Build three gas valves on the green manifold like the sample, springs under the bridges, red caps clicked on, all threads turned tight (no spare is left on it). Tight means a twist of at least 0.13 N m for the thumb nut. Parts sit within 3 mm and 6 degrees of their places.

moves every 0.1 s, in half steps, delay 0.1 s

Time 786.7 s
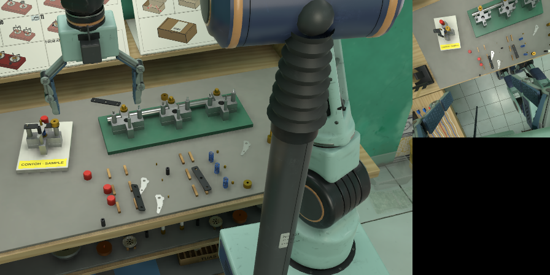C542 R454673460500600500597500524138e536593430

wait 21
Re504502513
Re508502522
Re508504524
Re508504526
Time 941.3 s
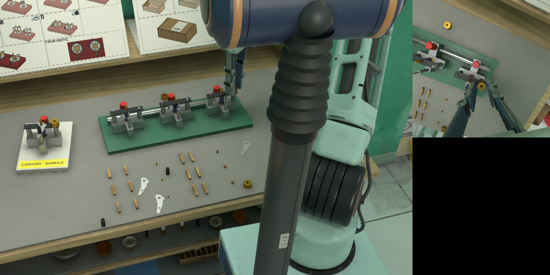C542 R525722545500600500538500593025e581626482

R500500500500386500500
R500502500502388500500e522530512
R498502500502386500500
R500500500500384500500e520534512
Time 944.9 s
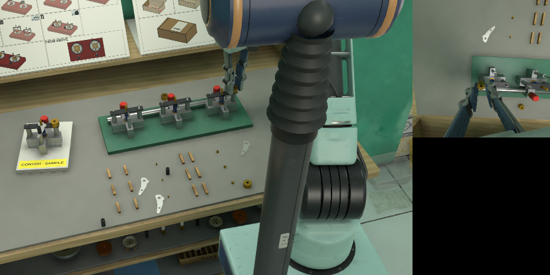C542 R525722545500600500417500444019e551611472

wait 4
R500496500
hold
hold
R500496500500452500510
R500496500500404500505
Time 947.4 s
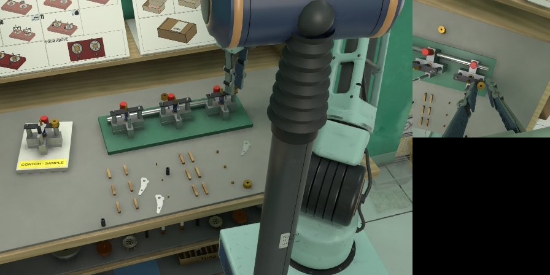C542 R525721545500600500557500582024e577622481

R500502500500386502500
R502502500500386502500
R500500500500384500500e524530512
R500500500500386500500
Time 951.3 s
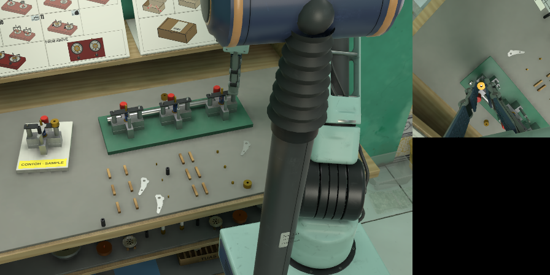C542 R525722545500600500464500407019e554611473

R500498500500606498500
R500498500500564500500
R500498500500524500500
hold
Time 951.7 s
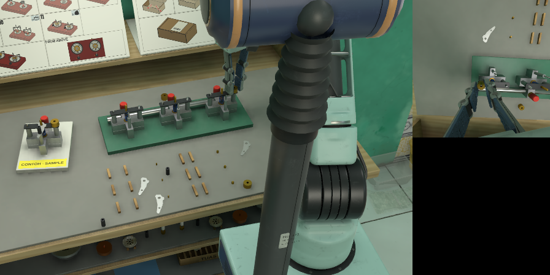C542 R525722545500600500417500445019e551611472

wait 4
R500496500
hold
hold
R500496500500450500510
R500496500500402500506
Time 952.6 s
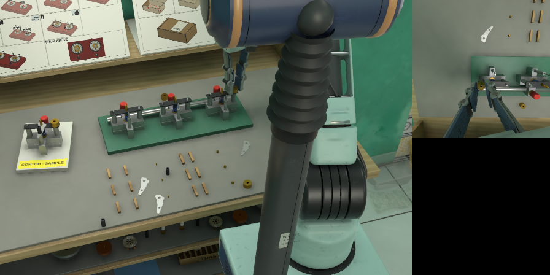C542 R525722545500600500420500440019e552611472

R500496500500386500500
R500502498500386500500
R500502500500386500500
R500500500500382500500e533508510
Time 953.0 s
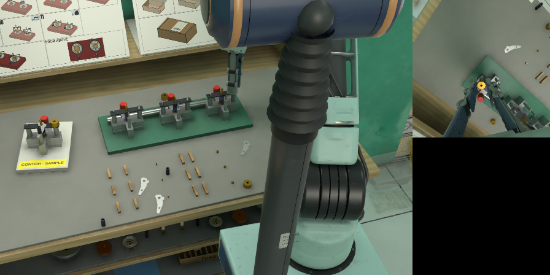C542 R525721545500600500482500402025e555611473

R500500500500382502500
R502502500500384502500
R500500500500384500500
R498500498500384500500e534516512
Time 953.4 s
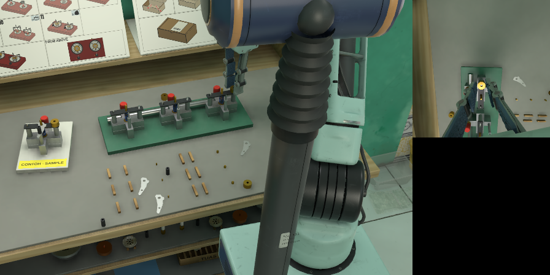C542 R525721545500600500565500424025e562613475

R500500500500386500500
R502500500500386500500
R498500500500384502500e534520512
R500502500500384502500
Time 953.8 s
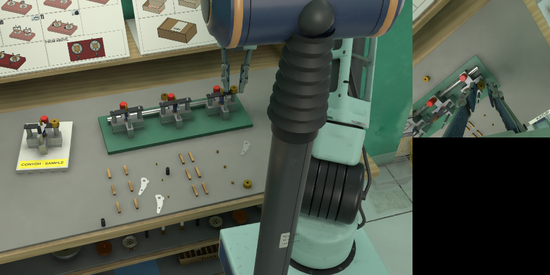C542 R525721545500600500599500514025e571618478

R502502500500386500500
R500500500500384500500e532526514
R500500500500384500500
R502500500500386500500
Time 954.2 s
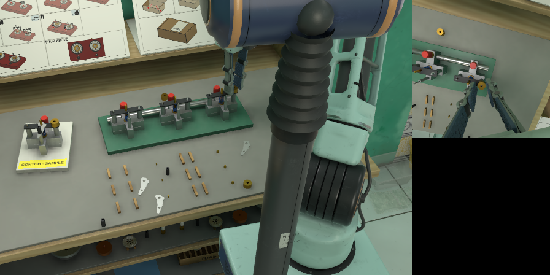C542 R525721545500600500561500579025e576622480

R498500500500384500500e528530513
R498500500500382500500
R502500500500384500500
R500500500500382500500e526532513
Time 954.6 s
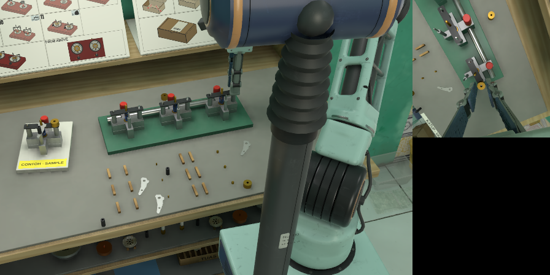C542 R525722545500600500478500598025e582628483

R500502500500384502500
R500502500500384502500
R500500500502384500500e521532510
R500500500502390500500
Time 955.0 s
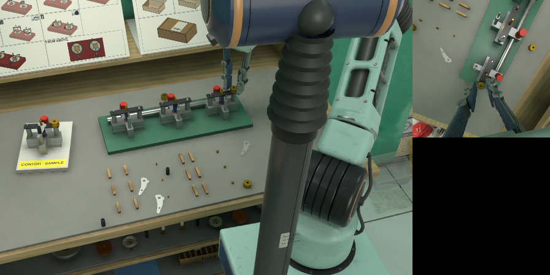C542 R525721545500600500406500535025e589637486

R500500500500432500500
R500500500500476500500
hold
R500500500500500500500
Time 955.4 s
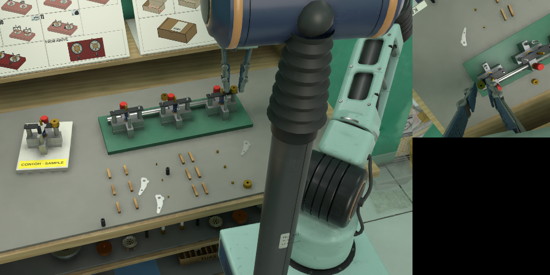C542 R525722545500600500400500494025e590639487

R500500500
R500500500500508500475
R500500500500550500500
R500500500500594500500e487478494
